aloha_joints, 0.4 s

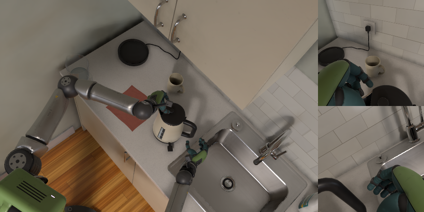R joints 69 9 -76 55 39 -19 104, 773 104 108, 24 87 -43, 97 -26 0, 50, tips 15 14 124, 21 79 125, 4 79 125, -12 80 122, -28 82 109. L joints 98 45 -86 95 50 -89 124, 681 267 271, 50 -23 -84, -42 -91 0, 26, tips 15 -19 124, 15 -75 125, 6 -44 75, -10 -41 66, -21 -39 60. Camera 246 -233 1530, 28 36 -89, 90 -42 11
[1.711, 0.792, -1.492, 1.660, 0.866, -1.553, 2.157, 0.27, 0.015, -0.019, 0.124, 0.015, -0.075, 0.125, 0.006, -0.044, 0.075, -0.010, -0.041, 0.066, -0.021, -0.039, 0.060, 1.196, 0.157, -1.321, 0.962, 0.675, -0.326, 1.812, 0.52, 0.015, 0.014, 0.124, 0.021, 0.079, 0.125, 0.004, 0.079, 0.125, -0.012, 0.080, 0.122, -0.028, 0.082, 0.109]

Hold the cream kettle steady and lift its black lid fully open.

[1.643, 0.752, -1.509, 1.614, 0.801, -1.494, 2.184, 0.19, 0.016, -0.025, 0.124, 0.016, -0.070, 0.125, 0.006, -0.044, 0.073, -0.010, -0.041, 0.066, -0.021, -0.039, 0.059, 1.215, 0.019, -1.360, 0.755, 0.748, -0.250, 1.752, 0.41, 0.016, 0.022, 0.124, 0.021, 0.074, 0.125, 0.004, 0.075, 0.125, -0.012, 0.076, 0.122, -0.028, 0.078, 0.109]
